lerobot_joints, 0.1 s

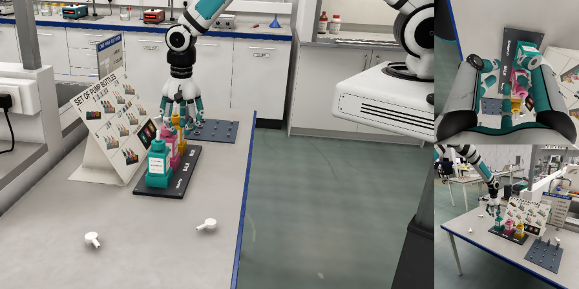R joints -27 46 92 0 41 42, 576 267 196, 0 0 -100, 97 -25 0, 44, tips 0 -30 147, 28 -9 146, 18 24 147, -18 24 146, -28 -9 147. Torso joints 868. Base. Camera -166 1035 633, 56 -71 -42, -77 -63 4
{"j1.pos": -27.2, "j2.pos": 46.1, "j3.pos": 92.4, "j4.pos": 0.1, "j5.pos": 41.4, "j6.pos": 41.6, "grip.pos": 28, "thumb_x.pos": 0.0, "thumb_y.pos": -29.7, "thumb_z.pos": 146.6, "index_x.pos": 28.3, "index_y.pos": -9.1, "index_z.pos": 146.5, "middle_x.pos": 17.6, "middle_y.pos": 24.4, "middle_z.pos": 146.6, "ring_x.pos": -17.5, "ring_y.pos": 24.2, "ring_z.pos": 146.5, "little_x.pos": -28.0, "little_y.pos": -9.3, "little_z.pos": 146.7, "t1.pos": 868.4, "forward.pos": 0.0, "left.pos": 0.0, "turn_left.pos": 0.0}

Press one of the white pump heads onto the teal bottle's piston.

{"j1.pos": -29.6, "j2.pos": 45.6, "j3.pos": 95.7, "j4.pos": 0.0, "j5.pos": 38.6, "j6.pos": 25.0, "grip.pos": 28, "thumb_x.pos": 0.0, "thumb_y.pos": -29.9, "thumb_z.pos": 146.6, "index_x.pos": 28.6, "index_y.pos": -9.4, "index_z.pos": 146.7, "middle_x.pos": 18.1, "middle_y.pos": 24.5, "middle_z.pos": 146.3, "ring_x.pos": -17.5, "ring_y.pos": 24.5, "ring_z.pos": 146.4, "little_x.pos": -28.3, "little_y.pos": -9.5, "little_z.pos": 146.9, "t1.pos": 868.4, "forward.pos": -0.1, "left.pos": 0.0, "turn_left.pos": 0.0}
